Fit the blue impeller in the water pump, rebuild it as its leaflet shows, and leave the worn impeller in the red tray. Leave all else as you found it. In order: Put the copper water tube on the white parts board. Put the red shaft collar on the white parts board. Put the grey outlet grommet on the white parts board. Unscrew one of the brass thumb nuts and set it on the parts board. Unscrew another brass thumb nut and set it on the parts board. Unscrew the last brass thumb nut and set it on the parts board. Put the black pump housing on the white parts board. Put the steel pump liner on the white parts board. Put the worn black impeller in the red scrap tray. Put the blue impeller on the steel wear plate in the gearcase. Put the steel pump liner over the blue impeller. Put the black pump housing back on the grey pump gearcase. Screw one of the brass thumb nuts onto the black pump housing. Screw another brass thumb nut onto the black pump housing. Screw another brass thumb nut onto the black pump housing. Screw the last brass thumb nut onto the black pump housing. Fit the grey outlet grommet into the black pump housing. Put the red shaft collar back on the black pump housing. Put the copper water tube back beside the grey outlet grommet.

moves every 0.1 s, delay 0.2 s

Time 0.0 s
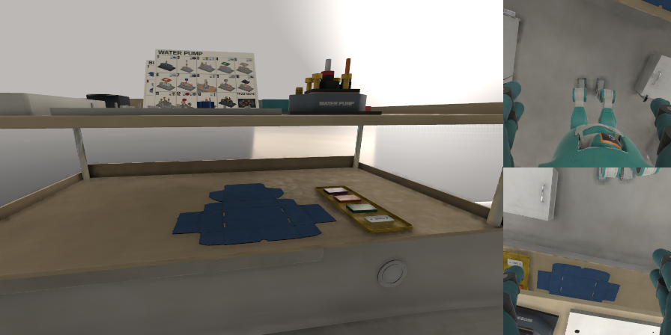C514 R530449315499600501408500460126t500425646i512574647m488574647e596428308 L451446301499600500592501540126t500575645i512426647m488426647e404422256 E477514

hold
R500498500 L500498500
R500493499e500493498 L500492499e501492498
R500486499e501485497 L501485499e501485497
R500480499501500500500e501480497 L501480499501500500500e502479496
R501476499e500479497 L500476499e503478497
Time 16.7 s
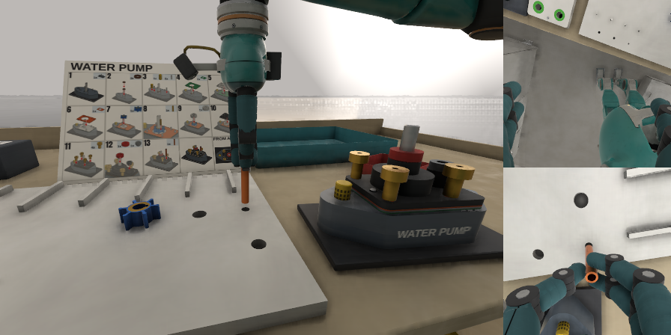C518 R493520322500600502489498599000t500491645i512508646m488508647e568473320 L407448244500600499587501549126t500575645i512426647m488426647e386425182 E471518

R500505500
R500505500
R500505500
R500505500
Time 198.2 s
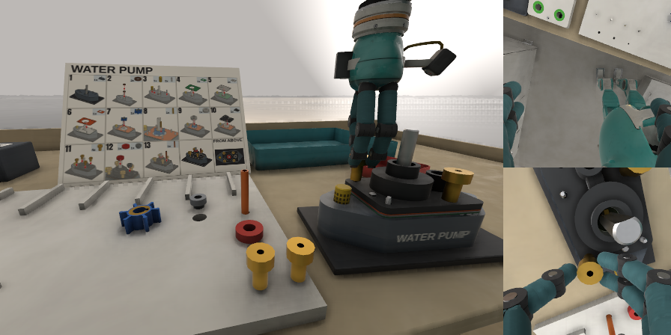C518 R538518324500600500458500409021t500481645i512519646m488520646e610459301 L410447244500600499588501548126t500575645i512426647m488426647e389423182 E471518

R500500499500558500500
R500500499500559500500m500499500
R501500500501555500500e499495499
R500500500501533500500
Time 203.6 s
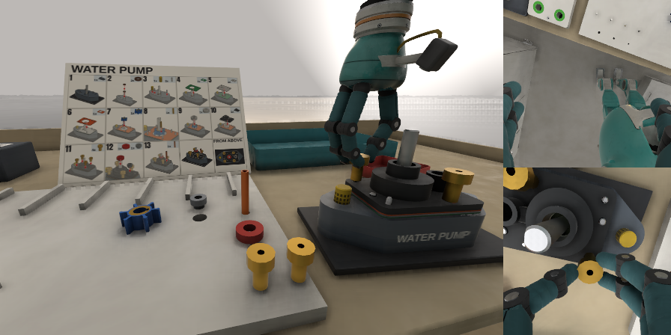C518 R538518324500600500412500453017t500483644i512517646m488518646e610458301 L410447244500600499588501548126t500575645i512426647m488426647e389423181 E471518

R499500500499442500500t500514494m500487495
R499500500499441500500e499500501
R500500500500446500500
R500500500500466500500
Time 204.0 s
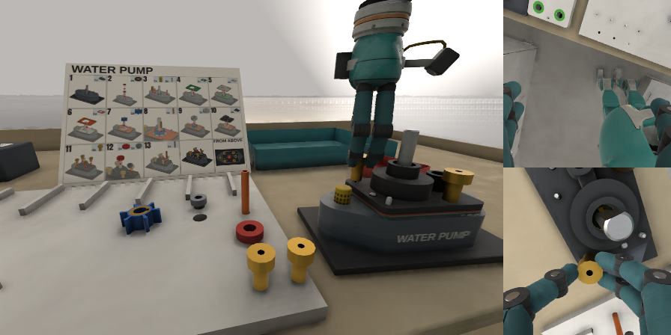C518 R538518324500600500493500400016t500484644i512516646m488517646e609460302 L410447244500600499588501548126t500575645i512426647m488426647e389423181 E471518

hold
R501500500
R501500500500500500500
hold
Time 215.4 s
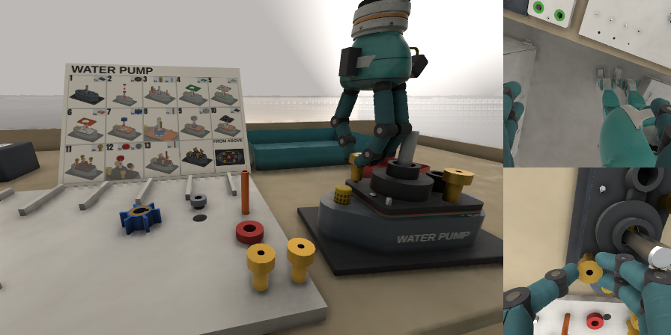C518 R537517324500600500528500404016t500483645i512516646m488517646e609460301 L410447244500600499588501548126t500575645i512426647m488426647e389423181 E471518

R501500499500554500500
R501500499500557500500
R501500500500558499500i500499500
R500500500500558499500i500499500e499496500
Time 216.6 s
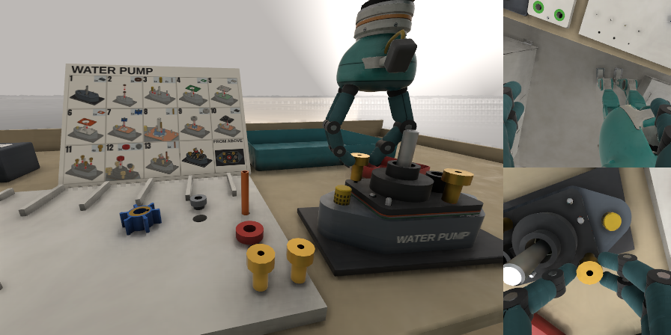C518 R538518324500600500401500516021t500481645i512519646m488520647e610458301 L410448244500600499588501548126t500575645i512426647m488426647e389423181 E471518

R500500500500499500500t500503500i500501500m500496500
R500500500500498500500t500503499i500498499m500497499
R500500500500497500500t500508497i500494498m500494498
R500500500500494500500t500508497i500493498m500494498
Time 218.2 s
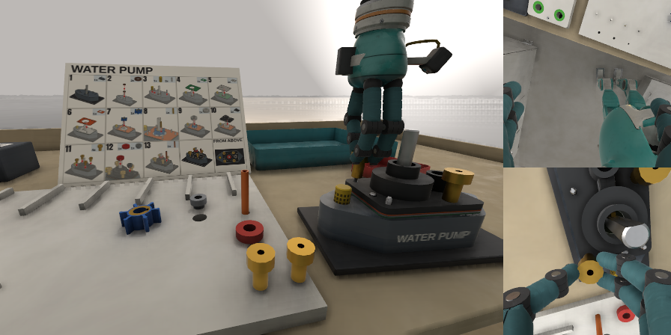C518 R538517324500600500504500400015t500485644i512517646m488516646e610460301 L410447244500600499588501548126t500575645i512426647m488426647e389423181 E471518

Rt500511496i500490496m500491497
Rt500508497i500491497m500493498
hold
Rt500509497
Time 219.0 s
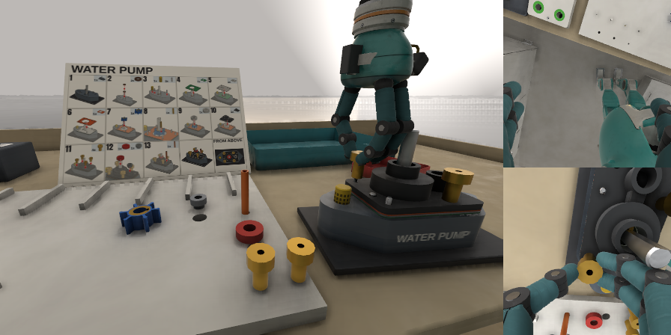C518 R538516324500600500533500406016t500484645i512517646m488516646e609460301 L410447244500600499588501548126t500575645i512426647m488426647e389423182 E471518

hold
Rt500510496
Rt500512495i500490496m500492497
R500498500t500515494i500488496m500490497
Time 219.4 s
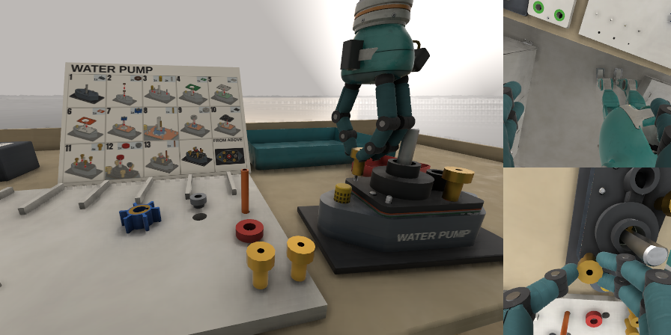C518 R538515324500600500533500406016t500484645i512517646m488516646e609459301 L410447244500600499588501548126t500575645i512426647m488426647e389423182 E471518

R500487500
R499476499t500514494m500490496
R492471494500502500500m500489496
R485472489500507500500
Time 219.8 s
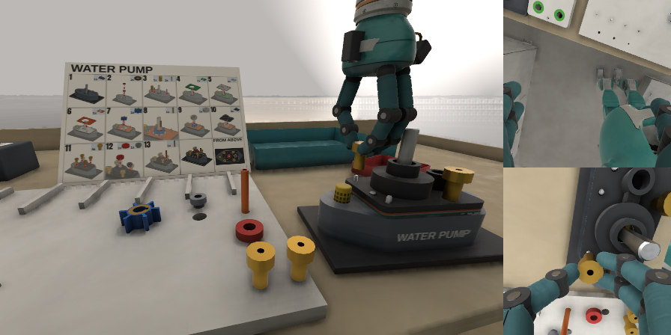C518 R538512324500600500533500406015t500485644i512517646m488516646e609458301 L410447244500600499588501548126t500575645i512426647m488426647e389423182 E471518

R479482485500521499500
R477494482500535499500
R478500482500541500500e482500511
R480501484500542500500e483497509
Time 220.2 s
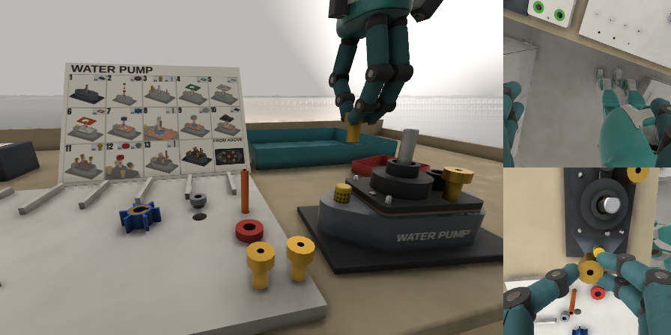C518 R530502319500600500511500401015t500485644i512517646m488516646e604456304 L410447244500600499588501548126t500575645i512426647m488426647e389423182 E471518

R481502485500541500500
R482503486500541500500
R483504486500542501500
R483504486500542501500
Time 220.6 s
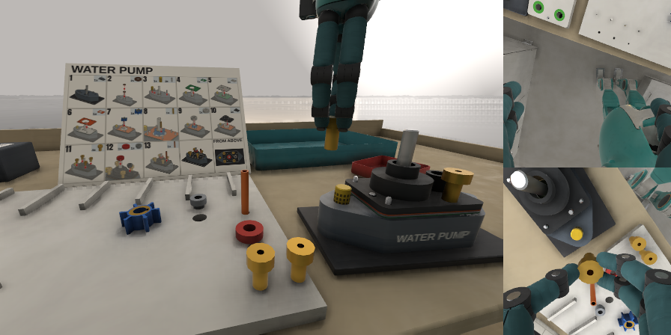C518 R521503311501600500444501417015t500485644i512517646m488516646e595457310 L410447244500600499588501548126t500575645i512426647m488426647e389423182 E471518

R483504486500543500500
R483504487500543500500
R484505487500542500500e483495505
R484505487500542500500
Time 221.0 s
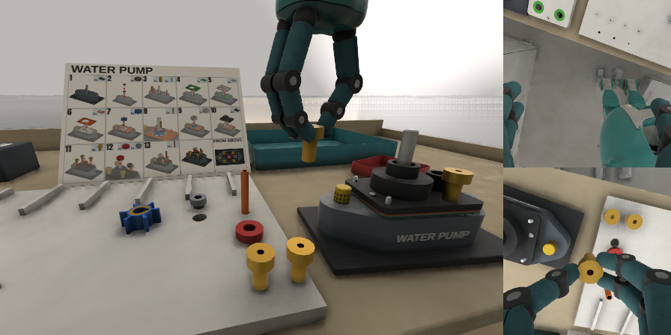C518 R513505305500600500405500468015t500485644i512517646m488516646e587457313 L410447244500600499588501548126t500575645i512426647m488426647e389423182 E471518

R484505487500542500500
R484507486500542500500
R483507486500541500500
R483508487500542500500
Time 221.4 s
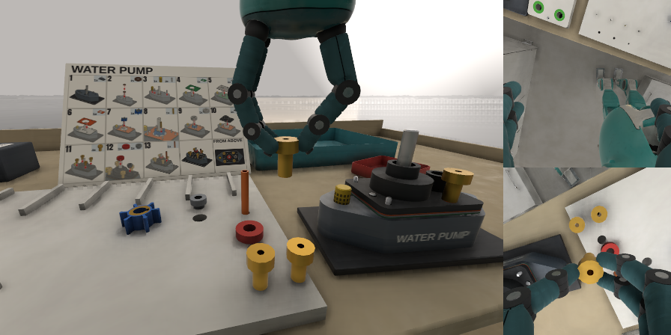C518 R506508299500600500405500531015t500485644i512517646m488516646e579456316 L410447244500600499588501548126t500575645i512426647m488426647e389423182 E471518

R483509487500543501500
R483511486500542501500
R481514484500541500500e474501503
R479519484500538500500
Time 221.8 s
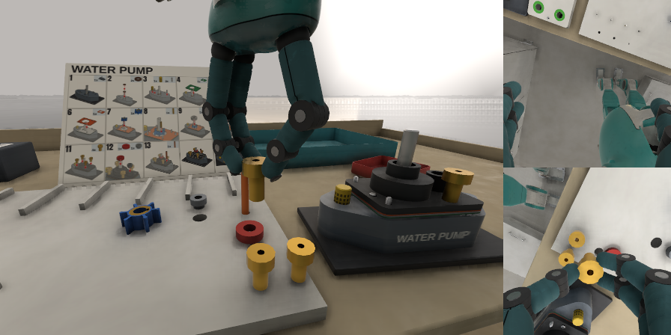C518 R498513293500600500442500582015t500485644i512517646m488516646e569457318 L410447244500600499588501548126t500575645i512426647m488426647e389423182 E471518

R484527487500525500500i500487495
R490533490500512500500
R495529495
R499520499
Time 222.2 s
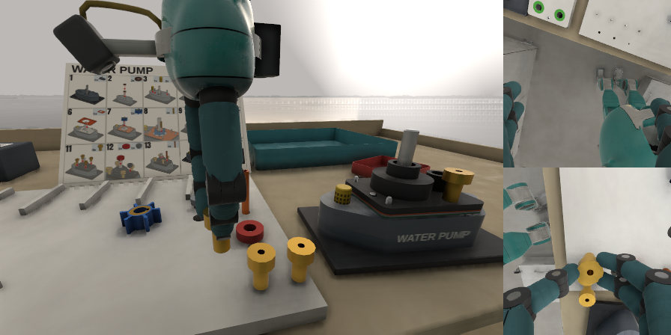C518 R491524287500600500478500598015t500485644i512517646m488516646e559462319 L410447244500600499588501548126t500575645i512426647m488426647e389423182 E471518

R500510500
hold
hold
hold
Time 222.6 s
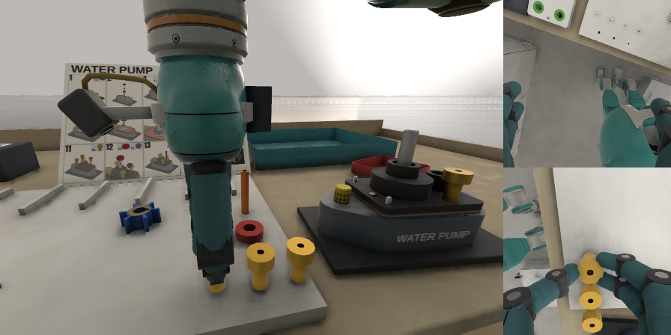C518 R491530286500600500478500598015t500485644i512517646m488516646e558465319 L410447244500600499588501548126t500575645i512426647m488426647e389423182 E471518

R500501500500501500500
R500503501
R500504501
R500503500
hold
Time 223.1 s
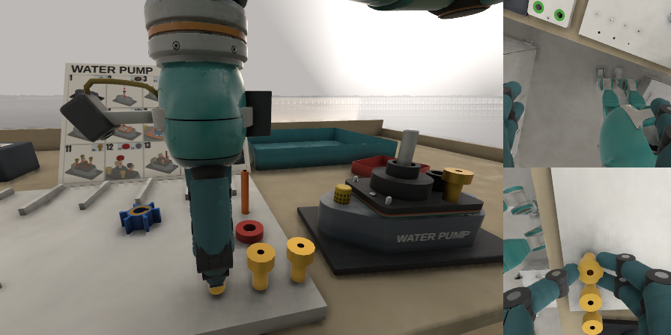C518 R491531287500600500479500598015t500485644i512517646m488516646e558466319 L410447244500600499588501548126t500575645i512426647m488426647e389423182 E471518

hold
R500500500
hold
hold
R500501500
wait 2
Rt500510496i500490496m500492497
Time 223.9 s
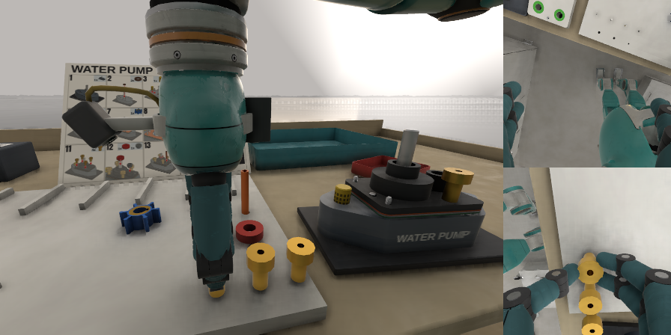C518 R491531287500600500479500598015t500485644i512517646m488516646e558466319 L410447244500600499588501548126t500575645i512426647m488426647e389423182 E471518

R500500500t500503499i500497499m500497499
Rt500499500i500501500m500501500
Rt500498500i500502500m500502500
Rt500497500i500503500m500503500
Rt500497500i500504500m500504500
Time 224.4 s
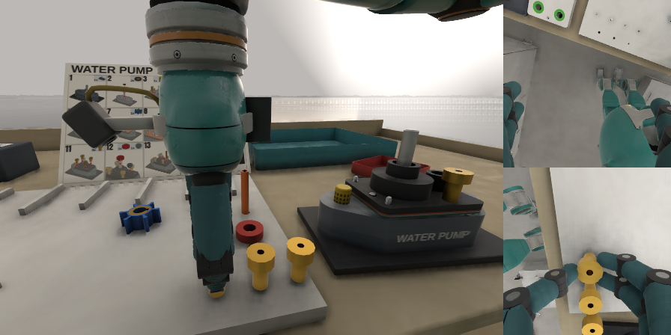C518 R491531287500600500479500598019t500482645i512519646m488518646e558466319 L410447244500600499588501548126t500575645i512426647m488426647e389423182 E471518

hold
Rt500497500i500501500m500503500
R500498500t500497500
R500489500i500500501
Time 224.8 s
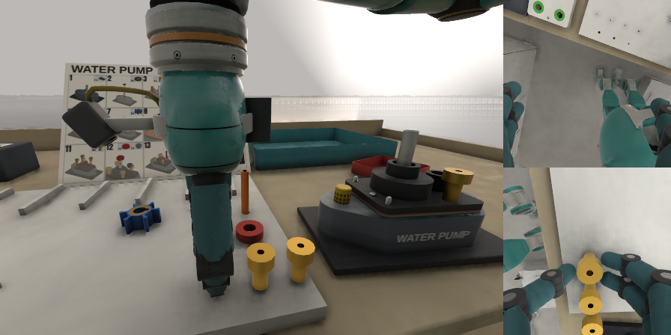C518 R491531287500600500479500598026t500479645i512522646m488521646e558466319 L410447244500600499588501548126t500575645i512426647m488426647e389423182 E471518

R503478501
R515472505500497500500t500499500i500501500
R530470509500493500500
R542471513500485500500
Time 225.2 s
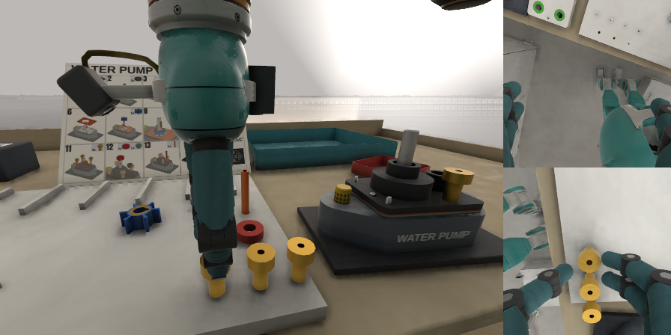C518 R493523287500600500477500597029t500477645i512522647m488522646e562461319 L410447244500600499588500548126t500575645i512426647m488426647e389423182 E471518

R549474515500476500500
R552478516499469499500e562483480
R553480516499465499500
R553481517500463500500
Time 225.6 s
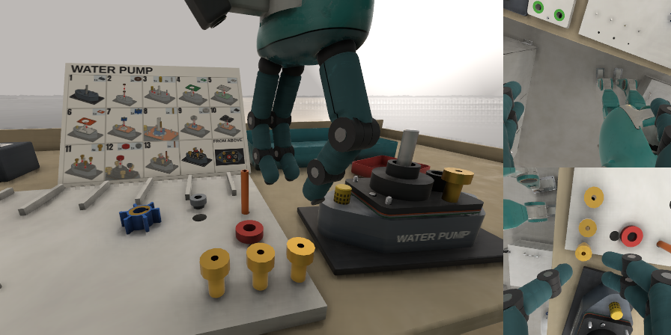C518 R514512294500600500446500584029t500476645i512523646m488522646e587454313 L410447244500600499588500548126t500575645i512426647m488426647e389423182 E471518

R554483517500462500500
R553485516500462499500
R552487516500463499500
R552490516500466499500
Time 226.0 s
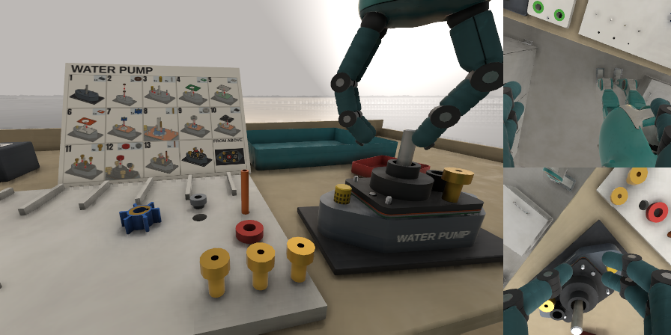C518 R535505300499600500413499549029t500476645i512523646m488522646e608449300 L410447244500600499588500548126t500575645i512426647m488426647e389423182 E471518

R549494515500471499500
R535507510500482499500
R518520505500493500500
R506522503
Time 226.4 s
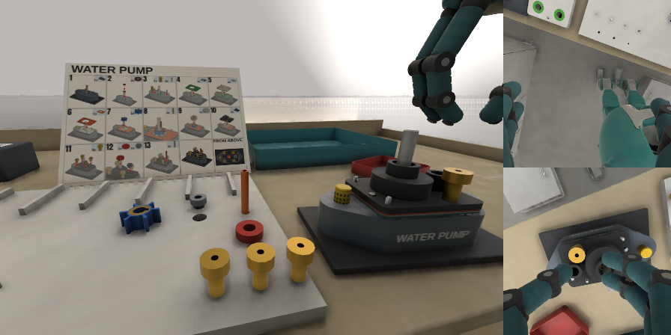C518 R558502307500600500400500503029t500476645i512523646m488522646e626442276 L410447244500600499588500548126t500575645i512426647m488426647e389423182 E471518

R501517501500499499500
R500510500
hold
hold
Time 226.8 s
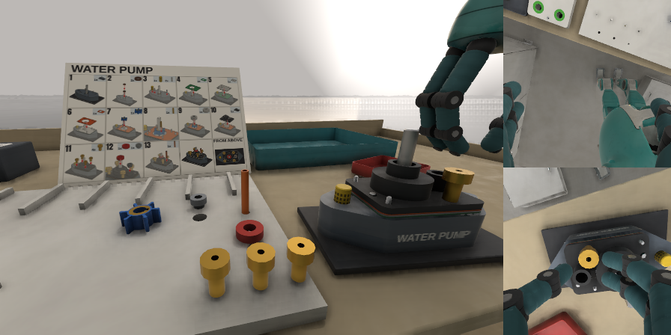C518 R560510308500600500400500501029t500476645i512523646m488522646e626443275 L410447244500600499588501548126t500575645i512426647m488426647e389423182 E471518

hold
R500506501
R500511501
R500512501
R500511500
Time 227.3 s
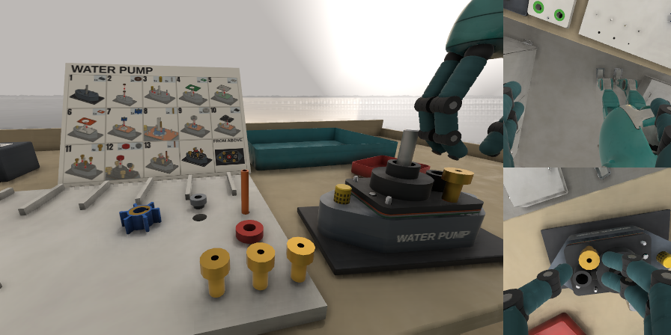C518 R560511308500600500400500501029t500476645i512523646m488522646e626443275 L410447244500600499588501548126t500575645i512426647m488426647e389423182 E471518

R500511500
R500509500500500501500
R500505500
hold
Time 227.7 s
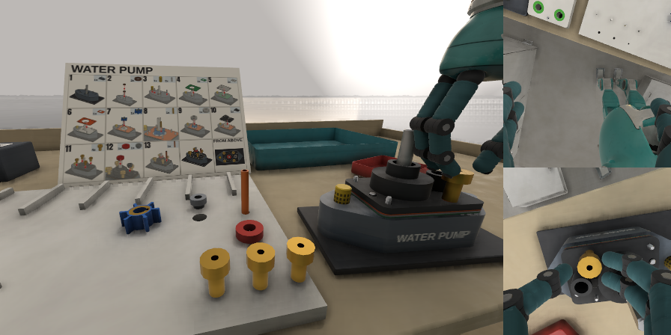C518 R560517309500600500400500501029t500476645i512523646m488522646e626444277 L410447244500600499588501548126t500575645i512426647m488426647e389423182 E471518

hold
R500500500500499500500t500503500i500497500m500496500
R500500500500498500500t500504500i500496500
R500500500500497500500i500496500m500496500
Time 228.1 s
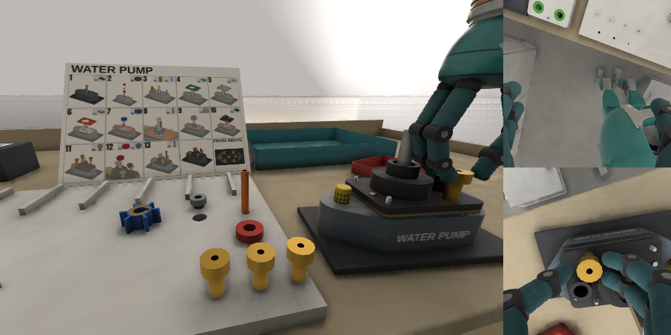C518 R560518309500600500400500501029t500476645i512523646m488522646e626444276 L410447244500600499588501548126t500575645i512426647m488426647e389423182 E471518

R500500500500495500500t500504500i500496500m500496500
R500500500500484500500t500504500i500496500m500496500
R500500501500471500500t500500501i500499500m500499500
R500500501500458500500t500505498i500496498m500496498
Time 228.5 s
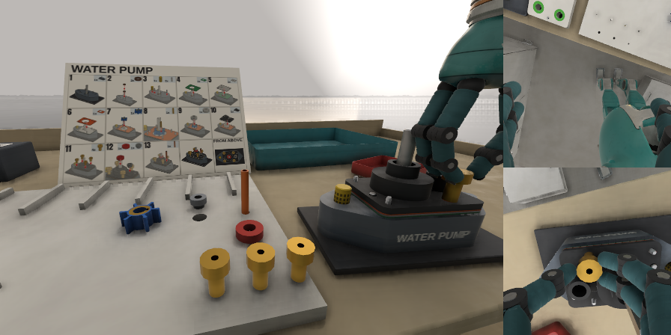C518 R560518309500600500401500487020t500481645i512518646m488518647e626444276 L410447244500600499588501548126t500575645i512426647m488426647e389423182 E471518

R500500501500448500500t500510496i500492497m500492497
R499500501500443500500t500514494i500489496m500489496
R499500500499442500500t500513494m500489496
R499500500499441501500t500514494i500488496m500488496
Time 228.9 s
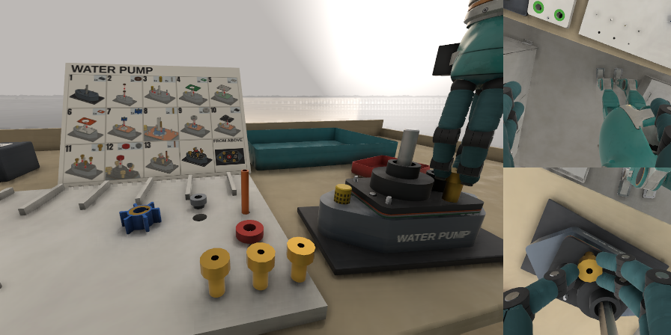C518 R560518309500600500436500424015t500484644i512516646m488516646e626444277 L410447244500600499588501548126t500575645i512426647m488426647e389423182 E471518

R499500500500441501500
R500499500500442501500
R500499500500445500500
R500500500500467500500
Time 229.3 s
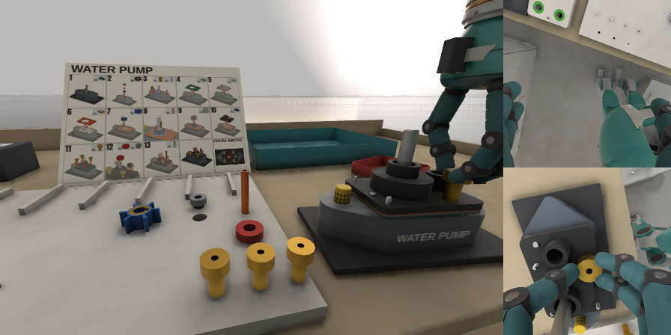C518 R559518309500600500519500402014t500484644i512516645m488515646e626444277 L410447244500600499588501548126t500575645i512426647m488426647e389423182 E471518

R500500500500488500500
hold
hold
R500500500500502500500t500511496i500492498m500491497
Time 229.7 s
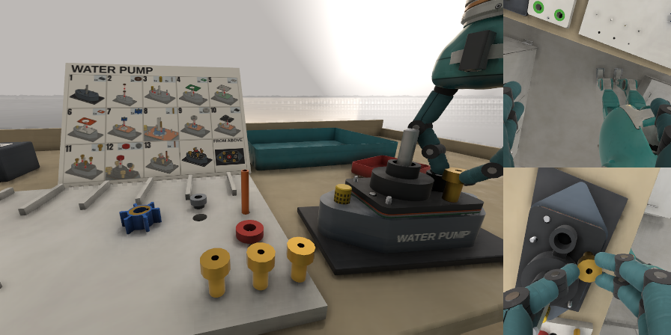C518 R559518309500600500548500412014t500484644i512516645m488515646e625444278 L410447244500600499588501548126t500575645i512426647m488426647e389423182 E471518

R501500500500505500500t500504499i500497499m500497499
R501500500500517500500t500499500i500501500m500501500
R501500500500531500500t500498500i500502500m500502500
R501500500500544499500i500502500
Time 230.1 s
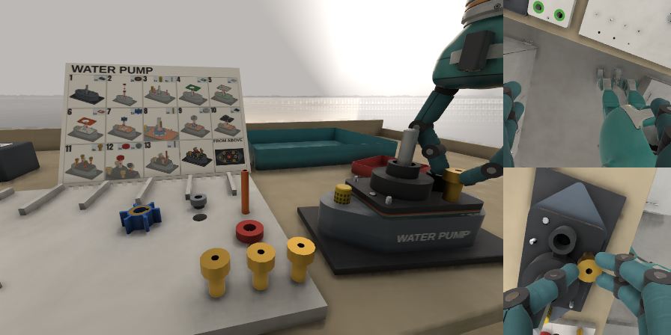C518 R559518309500600500537500407017t500483645i512516646m488516646e626444277 L410447244500600499588501548126t500575645i512426647m488426647e389423182 E471518

R501500500501554499500
R501500500501558500500
R501500500500558500500
R501500500500559500500
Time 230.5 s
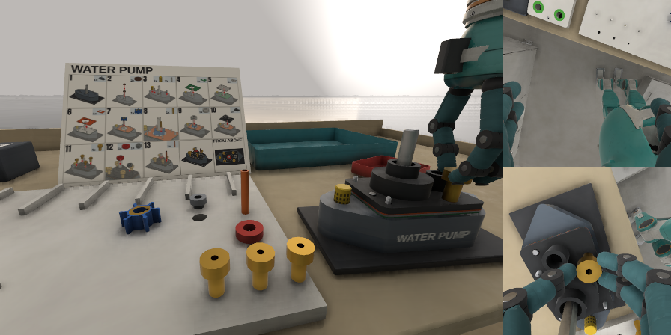C518 R560518309500600500473500404021t500481645i512518646m488519646e625444277 L410447244500600499588501548126t500575645i512426647m488426647e389423182 E471518

R500500499500558499500
R500500499500558499500m500499499
R500500499500555500500m500498499
R500500500501534500500
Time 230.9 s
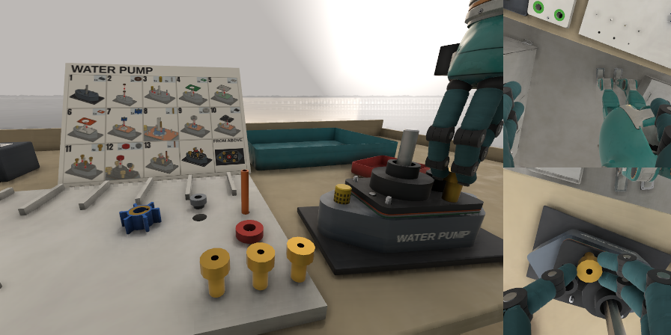C518 R560518309500600500404500471020t500481645i512518646m488518646e626443277 L410447244500600499588501548126t500575645i512426647m488426647e389423182 E471518

R500500500500512500500
hold
hold
R500500500500499500500t500499500i500501500m500501500
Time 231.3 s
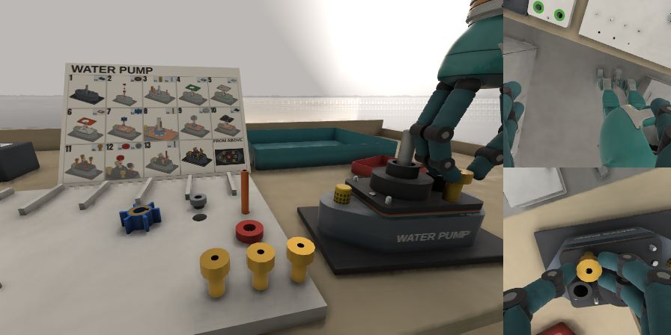C518 R560518309500600500400500501020t500481645i512519646m488518646e626443276 L410447244500600499588501548126t500575645i512426647m488426647e389423182 E471518

R501500500500498500500t500505498i500496499m500496499
R501500500500497500500t500512496i500491498m500492498
R500500500500495500500t500513495i500490497m500490497
R500500500500484500500t500512496i500490497m500490497
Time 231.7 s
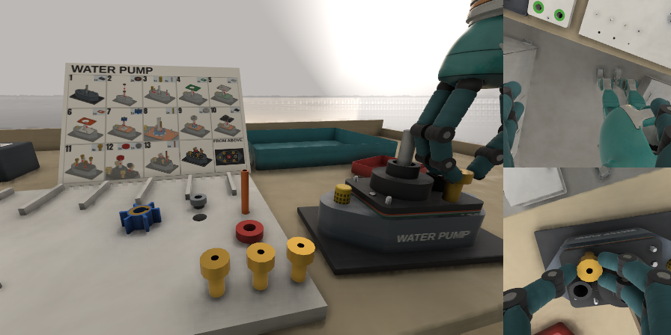C518 R560518309500600500400500499019t500482644i512518646m488518646e626443276 L410447244500600499588501548126t500575645i512426647m488426647e389423182 E471518

R500500500500471500500i500489497m500490497
R500500500500457500500t500512495i500488496
R500500500500446500500
R500500500500443500500t500513495m500490497
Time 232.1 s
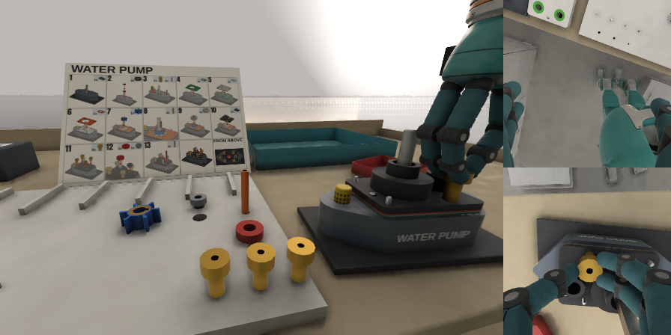C518 R560518309500600500406500467016t500483644i512518646m488516646e626443276 L410447244500600499588501548126t500575645i512426647m488426647e389423182 E471518

R499500500499442500500t500514494m500489496
R499500500499441500500
R500500500500441501500
R500500500500442501500
